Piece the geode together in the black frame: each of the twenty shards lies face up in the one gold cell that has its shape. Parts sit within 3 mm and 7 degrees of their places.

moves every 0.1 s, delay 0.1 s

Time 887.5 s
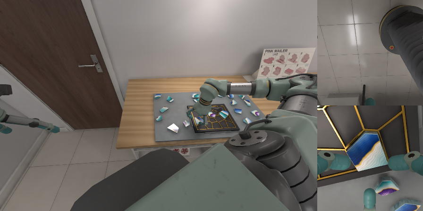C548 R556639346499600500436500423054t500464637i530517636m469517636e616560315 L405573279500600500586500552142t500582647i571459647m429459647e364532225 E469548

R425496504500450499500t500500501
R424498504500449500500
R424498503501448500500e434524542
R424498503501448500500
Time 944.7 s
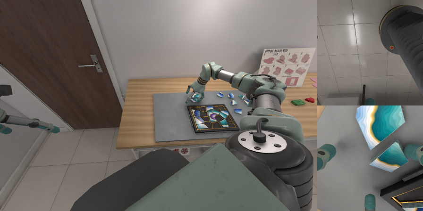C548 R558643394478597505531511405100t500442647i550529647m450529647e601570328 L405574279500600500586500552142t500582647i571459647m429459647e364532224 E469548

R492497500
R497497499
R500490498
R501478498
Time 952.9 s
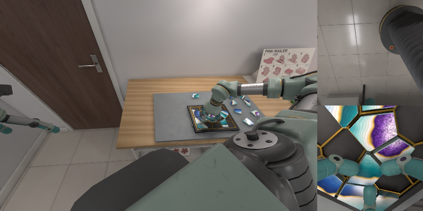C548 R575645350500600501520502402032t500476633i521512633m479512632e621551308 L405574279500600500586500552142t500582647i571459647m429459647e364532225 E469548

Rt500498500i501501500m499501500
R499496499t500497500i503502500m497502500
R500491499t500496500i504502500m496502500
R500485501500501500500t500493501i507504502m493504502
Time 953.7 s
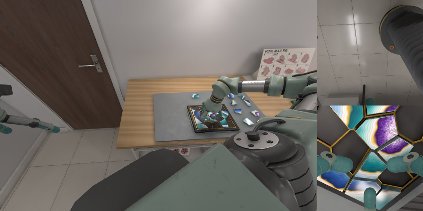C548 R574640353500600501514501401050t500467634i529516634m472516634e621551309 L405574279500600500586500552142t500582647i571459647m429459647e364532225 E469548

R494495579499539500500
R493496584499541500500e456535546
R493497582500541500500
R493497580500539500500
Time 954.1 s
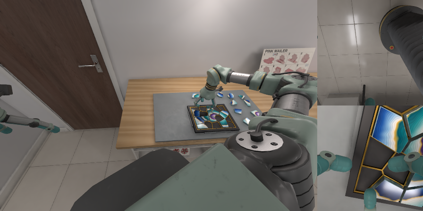C548 R573639376500600500475500403051t500466634i529517634m471517634e612562320 L405574279500600500586500552142t500582647i571459647m429459647e364532225 E469548

R494499568500534499500
R495503554500527499500
R497504534501518499500
hold
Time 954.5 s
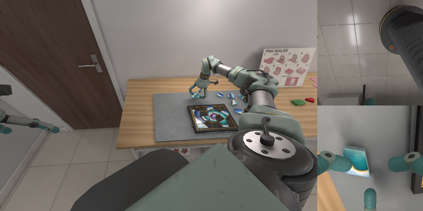C548 R571639400499600499439499420051t500466634i529517634m471517634e594569334 L405574279500600500586500552142t500582647i571459647m429459647e364532224 E469548

hold
R501498500
hold
hold
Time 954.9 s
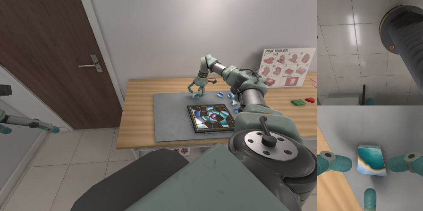C548 R571640405500600500433500426051t500466634i529517634m471517634e589570337 L405573279500600500586500552142t500582647i571459647m429459647e364532224 E469548

R500510499
R500520499
R500522498
R499517498
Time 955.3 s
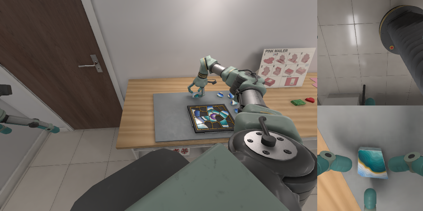C548 R571643405500600500433500426051t500466634i529517634m471517635e588571337 L405574279500600500586500552142t500582647i571459647m429459647e364532224 E469548

hold
R500503498
hold
hold
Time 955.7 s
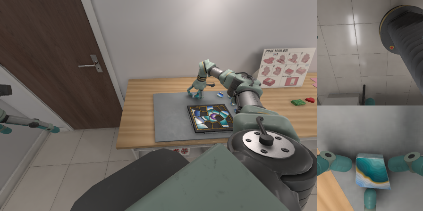C548 R571647405500600500433500426051t500466634i529517634m471517635e587573337 L405574279500600500586500552142t500582647i571459647m429459647e364532224 E469548

hold
Rt500506498i496498498m503498498
Rm504498498
Ri496498498m504498498
Ri496498500m504497500
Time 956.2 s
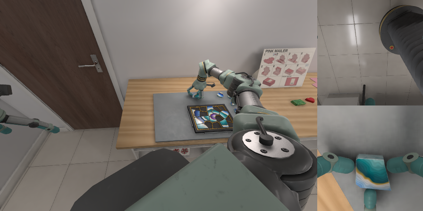C548 R571648405500600500433500426045t500470633i527515633m473516633e587573337 L405574279500600500586500552142t500582647i571459647m429459647e364532224 E469548

Ri496498500m504498500
Ri500499500m500500499
Rt500503500i498499499m502499499
Rt500506498i495497497m506497497
R499497499i494497497
R499493498t500506498i493496497
R499486496t500506497i492495496m507496497
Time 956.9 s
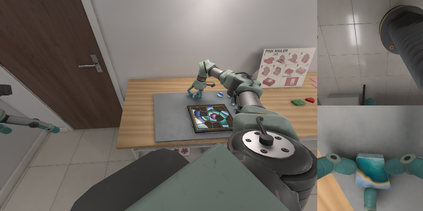C548 R571647405500600500433500426040t500472633i525514633m476514632e587573337 L405574279500600500586500552142t500582647i571459647m429459647e364532224 E469548

R501479488500499500500t500507497
R502475477500498500500i491494495m508495496
R503477459500497500500
R503481444500497500500t500508496i489493494m510495495
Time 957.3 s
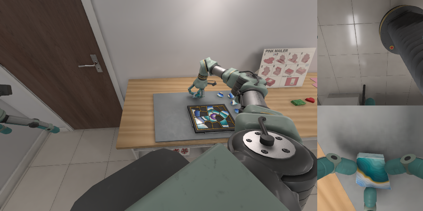C548 R571643402500600500434500425040t500473633i525515633m476514633e592571335 L405574279500600500586500552142t500582647i571459647m429459647e364532224 E469548

R504488433500496500500m509495496
R504493429499496500500i490494495
R504497428499495501500
R504499430499496501500i491494495m508495496
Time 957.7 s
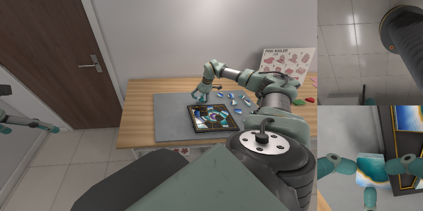C548 R572638384501600501437501422039t500473633i525515633m476514633e608564324 L405573279500600500586500552142t500582647i571459647m429459647e364532224 E469548

R503503440499496501500t500507496
R502507453m508496496
R501506471
R500504485
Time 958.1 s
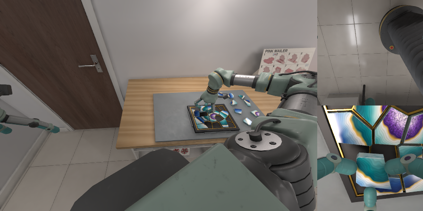C548 R574639364500600501441501420039t500473633i525515633m476514633e617556314 L405574279500600500586500552142t500582647i571459647m429459647e364532225 E469548

hold
hold
hold
R500498498
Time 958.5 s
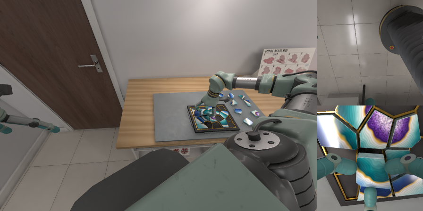C548 R574641361500600500441500419039t500473633i525515633m476514633e618555312 L405574279500600500586500552142t500582647i571459647m429459647e364532224 E469548

R500499499
R500501500
R500505500
R500507500
R500508499
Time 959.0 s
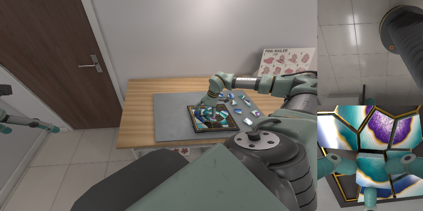C548 R574642361500600500441500419039t500473633i525515633m476514633e618556313 L405574279500600500586500552142t500582647i571459647m429459647e364532225 E469548

R500507499
hold
hold
hold
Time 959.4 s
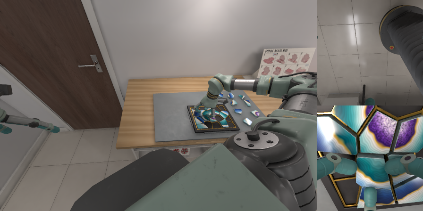C548 R574644361500600500441500419039t500473633i525515633m476514633e618557313 L405574279500600500586500552142t500582647i571459647m429459647e364532224 E469548

hold
Rt500504498i496497498m504498499
Rt500501500i499500500m501500500
Rt500498500i501501500m499501500
R500496498t500497500i503501500m497502500
R500491498t500495500i504502501m496502500
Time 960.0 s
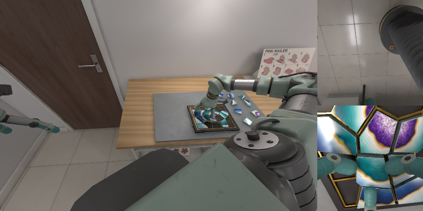C548 R574644361500600500441500419040t500473633i525515633m476514633e618557313 L405574279500600500586500552142t500582647i571459647m429459647e364532224 E469548

R500482500t500494502i505502503m495503502
R505464506t500496502i503501502m496502502
R511449514
R520447526
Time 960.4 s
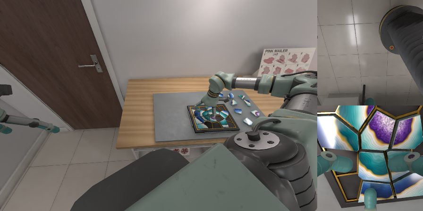C548 R574640362500600500441500419051t500466635i529517635m471517634e618555312 L405574279500600500586500552142t500582647i571459647m429459647e364532224 E469548

R526457534
R527476534
R522492528
R514499517
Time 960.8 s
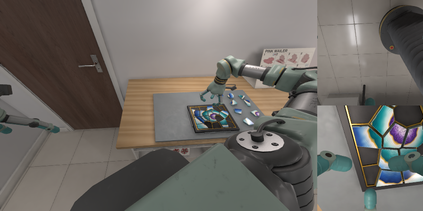C548 R582626372499600500441500419052t500466635i530517635m470517635e619553313 L405574279500600500586500552142t500582647i571459647m429459647e364532225 E469548

R507500508
hold
hold
hold
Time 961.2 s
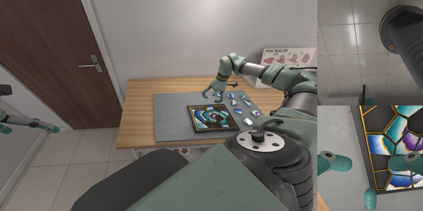C548 R585626376499600500441499419052t500466635i530517635m470517635e617555314 L405574279500600500586500552142t500582647i571459647m429459647e364532224 E469548

hold
B499498500
B495491501
B488480501
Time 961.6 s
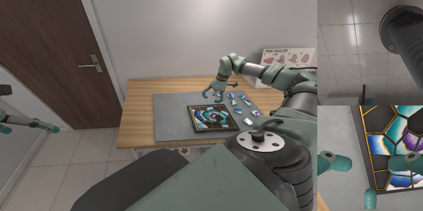C548 R585626376500600500441500419052t500466635i530517635m470517635e618555314 L405574279500600500586500552142t500582647i571459647m429459647e364532224 E469548

B482470501
B477461501
B473453502
B469447502
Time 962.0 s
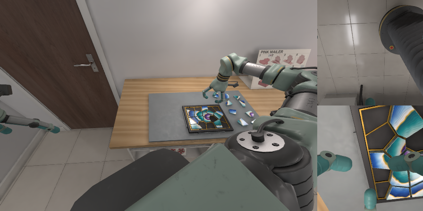C548 R586625376500600500441500419052t500466635i530517635m470517635e620554314 L406574279501600500586499552142t500582647i571459647m429459647e366532225 E469548

B467444503
B467443503
B467444502
B468446502
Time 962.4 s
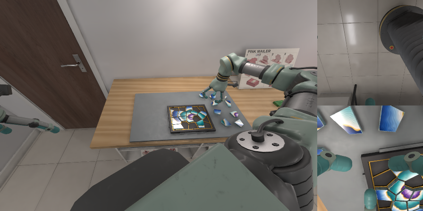C548 R585626376500600500441500419052t500466635i530517635m470517635e617555314 L405573279500600500586500552142t500582647i571459647m429459647e364532224 E469548

B471450502
R498498498 B475456502
B479465501
B484474501
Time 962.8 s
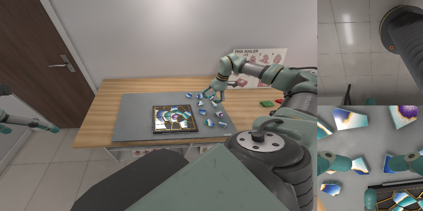C548 R584626376499600500441500419052t500466635i530517635m470517635e616555314 L404573279500600500586500552142t500582647i571459647m429459647e363532224 E469548

B491484501
hold
hold
hold
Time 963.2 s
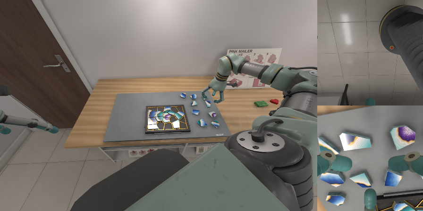C548 R583626376499600500441500419052t500466635i530517635m470517635e615555315 L403573279500600500586500552142t500582647i571459647m429459647e362532224 E469548

hold
hold
hold
hold
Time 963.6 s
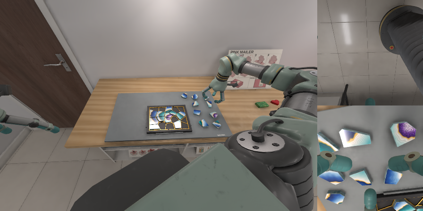C548 R585626376500600500441500419052t500466635i530517635m470517635e618555314 L405574279500600500586500552142t500582647i571459647m429459647e365532224 E469548

hold
hold
hold
hold
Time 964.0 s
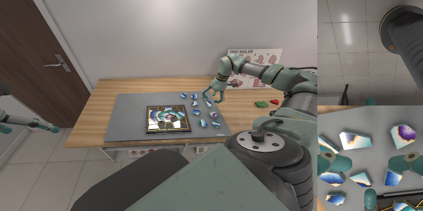C548 R585626376500600500441500419052t500466635i530517635m470517635e617555314 L405574279500600500586500552142t500582647i571459647m429459647e364532224 E469548

hold
hold
R501504509500495500500t500506497i496498497m504497497
R502511521500490500500
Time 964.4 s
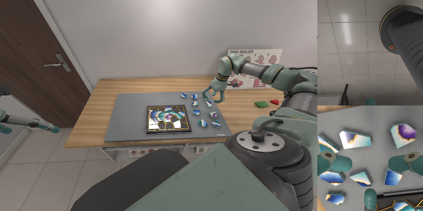C548 R585626376500600500441500419052t500466635i530517635m470517635e617555314 L405574279500600500586500552142t500582647i571459647m429459647e364532224 E469548

R504522541500482500500t500505498i496498498m504497498
R506530554500476500500t500501500i496498500m505497500
R506532553500476500500i496497500
R505529543501480500500
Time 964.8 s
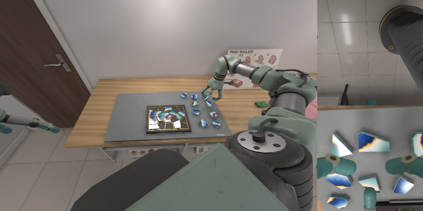C548 R586632387499600499455499411041t500472633i525515633m475514632e610562322 L405574279500600500586500552142t500582647i571459647m429459647e364532225 E469548

R503518525501487499500t500501499i496498499m504498499
R502508511t500503498i494497497m506497497
Rt500501499i499500499m501499499
Rt500503500i497498499m502499499
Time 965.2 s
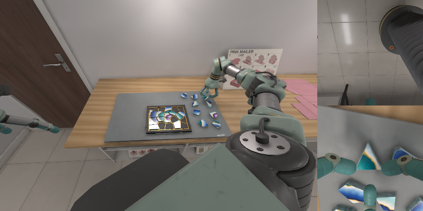C548 R588640398499600499471499404033t500473632i520512632m480511632e600569329 L405574279500600500586500552142t500582647i571459647m429459647e364532224 E469548

Rt500502501i503502501m497502501
Ri502501502
R499505500
R499516500501501500500i501501501m499501501
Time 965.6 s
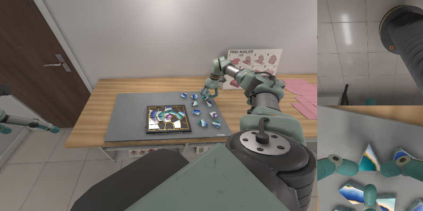C548 R588640398500600499472499404032t500475632i521512632m480512632e600569330 L405573279500600500586500552142t500582647i571459647m429459647e364532224 E469548

R498522499
R499520499
R499513499
hold
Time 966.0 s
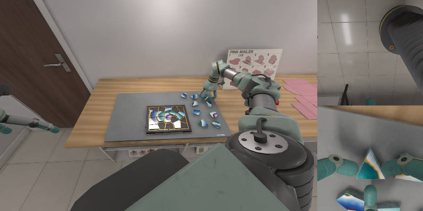C548 R587646399500600500471500404034t500475632i521513633m478513632e598572330 L405574279500600500586500552142t500582647i571459647m429459647e364532224 E469548

hold
hold
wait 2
Rt500504500i496498500m503498500
Rt500505500i495497500m504497500
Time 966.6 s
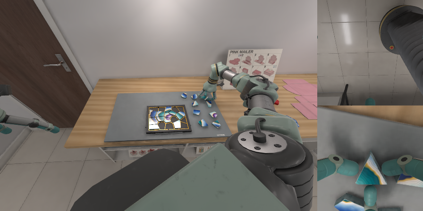C548 R587648399500600500471500404034t500475632i522513633m478513632e598573330 L405574279500600500586500552142t500582647i571459647m429459647e364532224 E469548

Rm504497500
Rt500503500i495497500m504497500
Rt500503500i500500499m501500500
Rt500500499i497498498m503499498
Rt500502497i493496495m507496495
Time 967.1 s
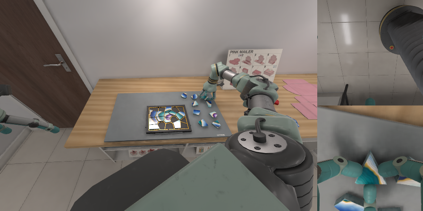C548 R587648399500600500471500404024t500480633i517510634m482510633e598573330 L405574279500600500586500552142t500582647i571459647m429459647e364532224 E469548

Rt500505496i489493493m511494493
R500497498t500505497i491495494m508495495
R500492498t500504498i492496496m507496497
R498486497t500505497i492496495m507496496
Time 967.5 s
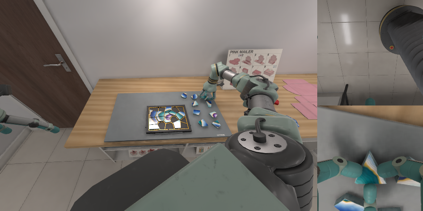C548 R587648399500600500471500404023t500480632i517509632m483509632e598573330 L405574279500600500586500552142t500582647i571459647m429459647e364532224 E469548

R491479490500496500500i491495494m508496495
R481475479500490500500t500506496m509495494
R466476462500481500500
R453481447500474500500
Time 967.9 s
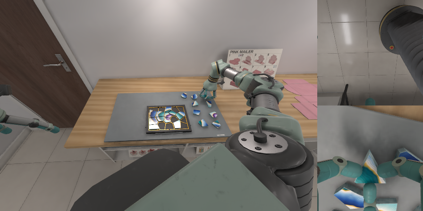C548 R585643397500600500475500403022t500480632i516509632m483509632e601570328 L405574279500600500586500552142t500582647i571459647m429459647e364532224 E469548

R444488437500469500500
R441493433499467500500
R440497433499466500500
R440498433499466501500
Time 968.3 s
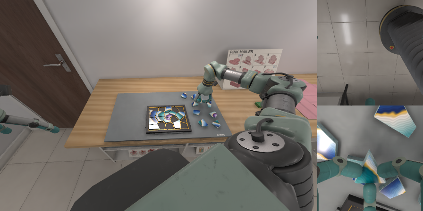C548 R569638379500600501506501400022t500480632i516509632m483509632e609565322 L405573279500600500586500552142t500582647i571459647m429459647e364532224 E469548

R439499433499466501500
R441499435499467501500
R450504444499472500500
R462507457500479500500
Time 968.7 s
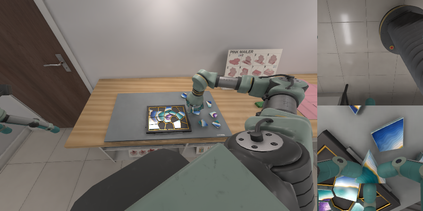C548 R550638358500600500543500409022t500480632i516509632m483509632e609565322 L405574279500600500586500552142t500582647i571459647m429459647e364532224 E469548

R477507474500487500500
hold
R496501494499498501500
hold
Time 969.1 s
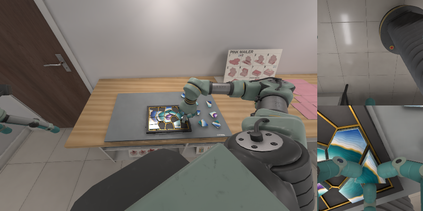C548 R540640348500600500559500419022t500480632i516509632m483509632e606569325 L405574279500600500586500552142t500582647i571459647m429459647e364532225 E469548

hold
hold
R500503499t500507496i491494494m509494494
R501508499499500500500
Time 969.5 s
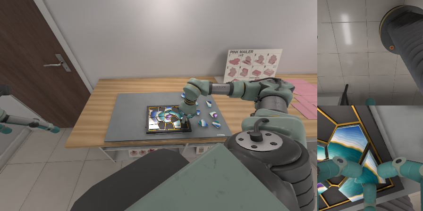C548 R540641347499600500559500419022t500480632i516509632m483509632e606569325 L405574279500600500586500552142t500582647i571459647m429459647e364532225 E469548

R501510499
R500509499
R500505499
R500502499
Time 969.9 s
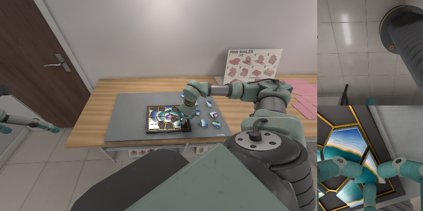C548 R540644347499600499559499419022t500480632i516509632m483509632e605571325 L405574279500600500586500552142t500582647i571459647m429459647e364532224 E469548

hold
hold
R500498499t500505497i493495496m507495496
Rt500502499i498498499m502498499
R500497499t500499500i501500500m499500500
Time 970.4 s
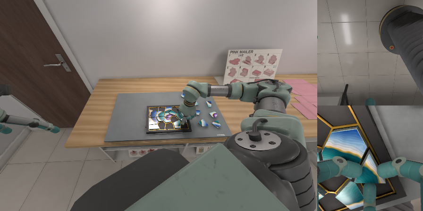C548 R540644347500600499559499419022t500480632i516509632m483509632e605571325 L405574279500600500586500552142t500582647i571459647m429459647e364532224 E469548

R500496499t500498500i502501500m498501500
R500491499t500496500i503502500m497502500
R502486498500499500500t500491501i509505500m492505500
R513484497500494500500t500488503i512507503m489507503
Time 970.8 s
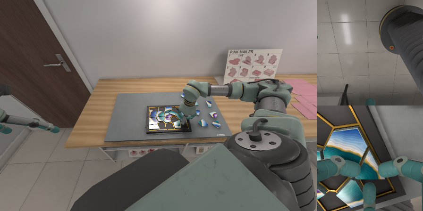C548 R540643347499600499559499419028t500477632i518510632m481510632e605571325 L405574279500600500586500552142t500582647i571459647m429459647e364532224 E469548

R527485494500486500500
R550489490501475500500
R567493487501466500500
R567498487501467500500
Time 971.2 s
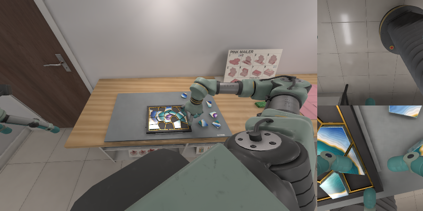C548 R550639346500600499573500431051t500466635i529516635m471516635e611565320 L405574279500600500586500552142t500582647i571459647m429459647e364532224 E469548

R555502489501472500500
R534503492501483500500m500501500
hold
R505499498500497500500
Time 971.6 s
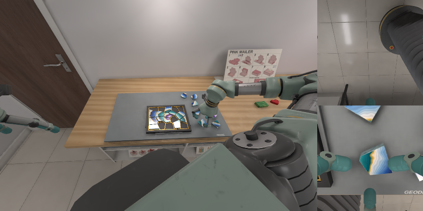C548 R566640343500600500589500455052t500466635i529517635m471517635e620552310 L405573279500600500586500552142t500582647i571459647m429459647e364532225 E469548

hold
hold
hold
R501510499
